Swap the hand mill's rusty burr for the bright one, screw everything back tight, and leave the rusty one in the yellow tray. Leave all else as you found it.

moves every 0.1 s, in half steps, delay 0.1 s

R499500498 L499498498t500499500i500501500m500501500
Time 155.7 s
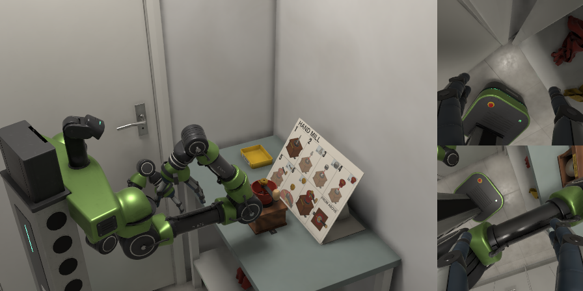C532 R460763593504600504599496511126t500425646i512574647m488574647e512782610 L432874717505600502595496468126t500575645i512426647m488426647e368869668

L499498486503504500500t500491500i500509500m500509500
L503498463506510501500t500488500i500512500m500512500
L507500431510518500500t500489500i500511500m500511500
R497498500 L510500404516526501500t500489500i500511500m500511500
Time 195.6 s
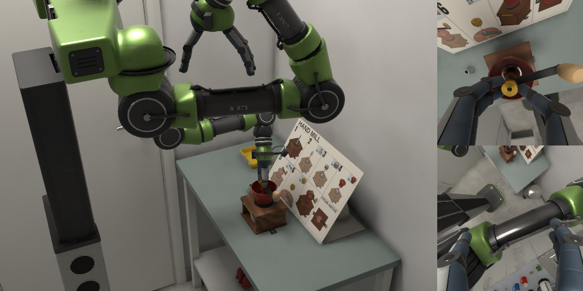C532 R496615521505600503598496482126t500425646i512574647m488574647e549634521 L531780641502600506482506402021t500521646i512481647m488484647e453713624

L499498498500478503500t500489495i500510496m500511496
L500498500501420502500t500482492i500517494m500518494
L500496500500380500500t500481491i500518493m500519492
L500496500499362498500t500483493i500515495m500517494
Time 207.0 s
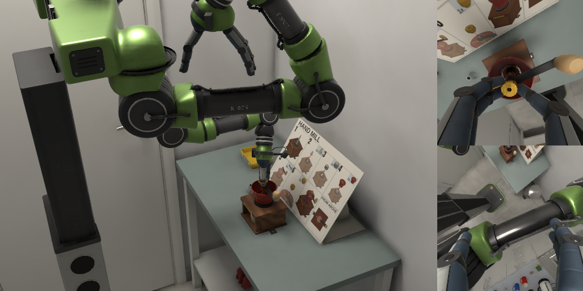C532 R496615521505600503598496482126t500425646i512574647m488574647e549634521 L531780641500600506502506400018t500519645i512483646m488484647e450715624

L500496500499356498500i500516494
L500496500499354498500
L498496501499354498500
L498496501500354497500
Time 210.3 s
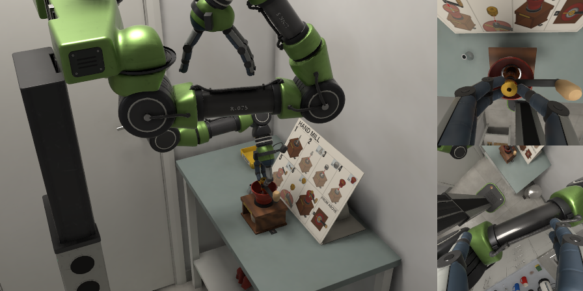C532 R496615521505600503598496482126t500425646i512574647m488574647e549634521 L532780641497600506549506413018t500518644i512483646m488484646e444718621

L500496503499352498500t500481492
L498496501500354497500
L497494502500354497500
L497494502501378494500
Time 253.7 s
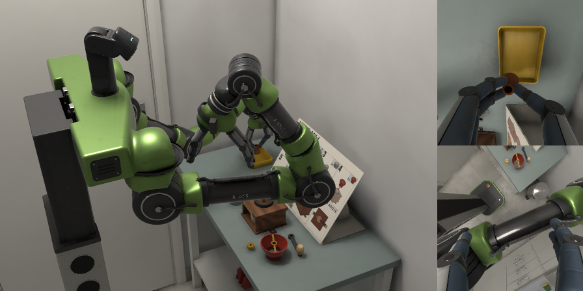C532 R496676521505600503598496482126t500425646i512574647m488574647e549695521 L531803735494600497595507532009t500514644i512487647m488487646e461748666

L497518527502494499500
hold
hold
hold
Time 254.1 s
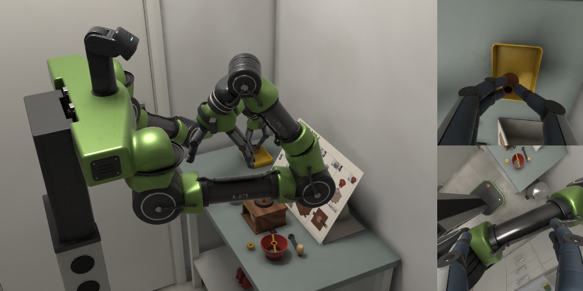C532 R496676521505600503598496482126t500425646i512574647m488574647e549694521 L530807741495600497593506535009t500514644i512487647m488487646e462745669

L500498497502500499500
hold
hold
L499524496
L498548497
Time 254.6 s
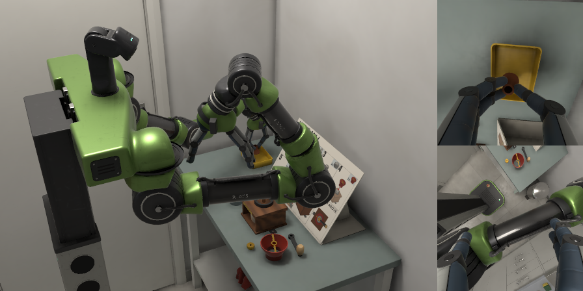C532 R496676521505600503598496482126t500425646i512574647m488574647e549695521 L531808741495600498593505535009t500514644i512487647m488487646e462745668

L498558497t500490496i500511495m500509497
L499548498
L499528498
hold
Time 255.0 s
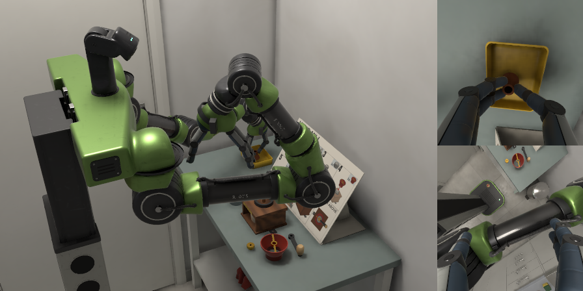C532 R496676521505600503598496482126t500425646i512574647m488574647e549695521 L531816741495600497593506535009t500514644i512488646m488487646e463743670

hold
hold
hold
hold
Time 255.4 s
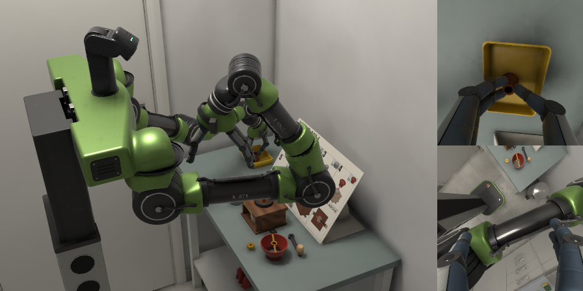C532 R495676521505600503598496482126t500425646i512574647m488574647e549695521 L531817740495600498593506535009t500514644i512488646m488487646e463743670

hold
L498498497
L498498494
hold
hold
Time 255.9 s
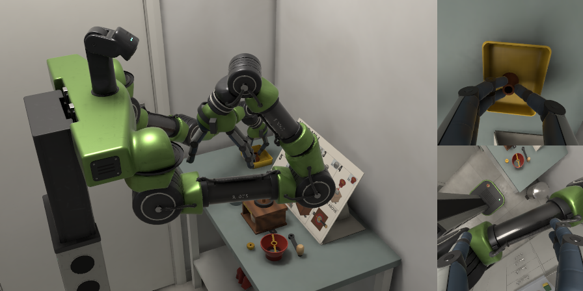C532 R496676521505600503598496482126t500425646i512574647m488574647e549695521 L531817740495600498593506535009t500514644i512488646m488487646e463744669

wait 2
Lt500495498i500505498m500504498
Lt500501500i500501500m500501500
Lt500501500i500499500m500498500
Lt500502500i500497500m500497500
Lt500503500i500496500m500496500
Lt500503500
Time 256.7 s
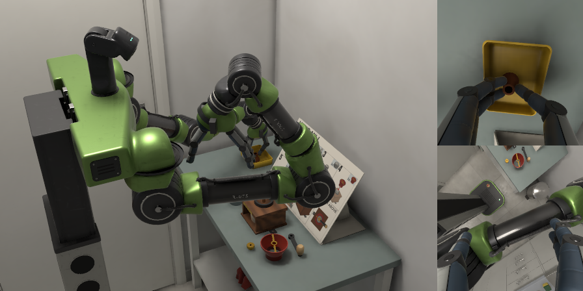C532 R496676521505600503598496482126t500425646i512574647m488574647e549695521 L531817740495600498593506535016t500517645i512485646m488484646e463744669

Li500496500m500497500
hold
Lt500502501m500498500
hold
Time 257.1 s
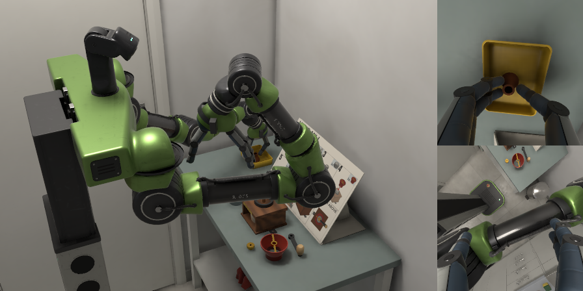C532 R496676521505600503598496482126t500425646i512574647m488574647e549695521 L531817740495600498593506535023t500520646i512481646m488480647e463744669

Li500499500
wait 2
L497466490500504500500t500502500i500498500m500499500
L495436476500506500500
L491426440500510500500i500499500m500499500
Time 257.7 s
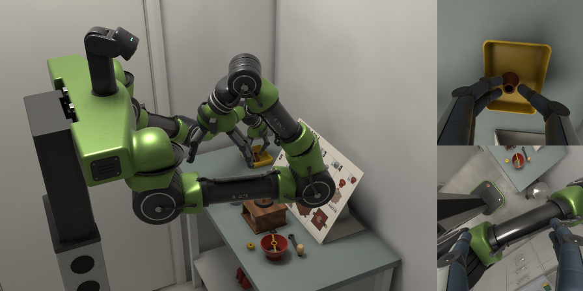C532 R496676521505600503598496482126t500425646i512574647m488574647e549695521 L531813739495600498594505534025t500522646i512479647m488480647e462746668

L483436401500512500500t500501500i500499500m500499500
L479462369501516502500m500499500
L478482353501516502500
L477500349498518501500
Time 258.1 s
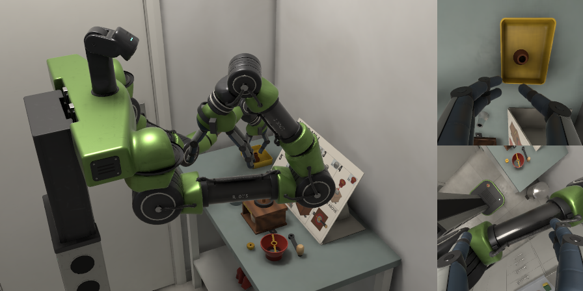C532 R495676521505600503598496482126t500425646i512574647m488574647e549695521 L528806722495600499596505527027t500523646i512478647m488479647e456761655

L479510348498518501500t500501500m500499500
L477518349498518501500
L478524353498518501500
L479530369498516501500
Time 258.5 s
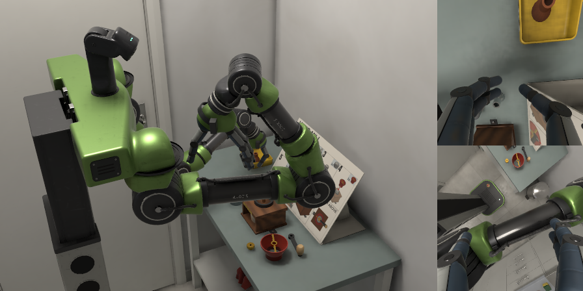C532 R496676521505600503598496482126t500425646i512574647m488574647e549695521 L525808695495600500599505516028t500524646i512478647m488478647e448772639

L483532391498512501500
L490524428500508500500
hold
hold
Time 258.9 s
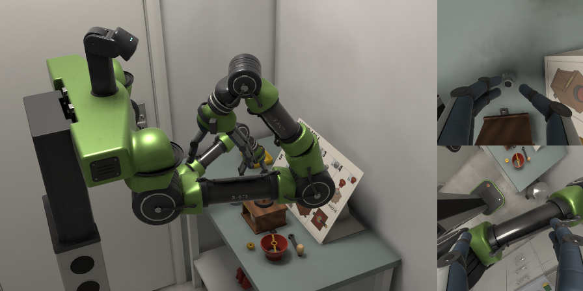C532 R496676521505600503598496482126t500425646i512574647m488574647e549695521 L523812684495600500599505512028t500524646i512478647m488478647e442776631

hold
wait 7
L498498501
hold
hold
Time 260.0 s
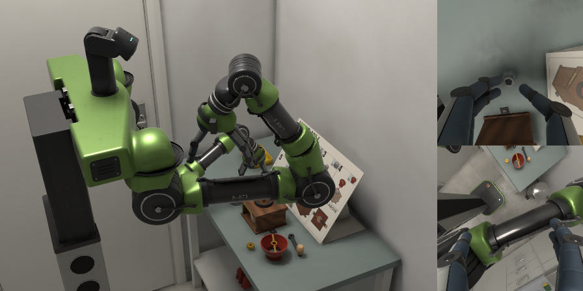C532 R496676521505600503598496482126t500425646i512574647m488574647e549695521 L523812684495600500599505511028t500524646i512478647m488478647e442776631

L497512502498500501500
L495524504
L497532502
L497530502
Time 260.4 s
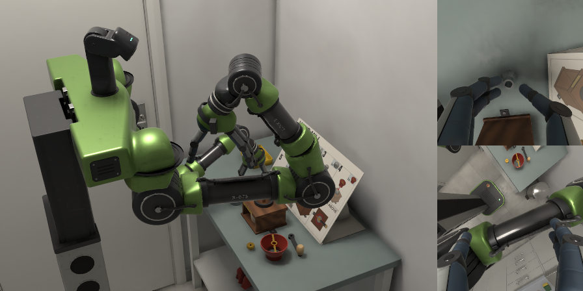C532 R496676521505600503598496482126t500425646i512574647m488574647e549695521 L523815685494600499599506511028t500524646i512478647m488478647e442776631

L498520501
hold
hold
Lt500495500i500504500m500505500
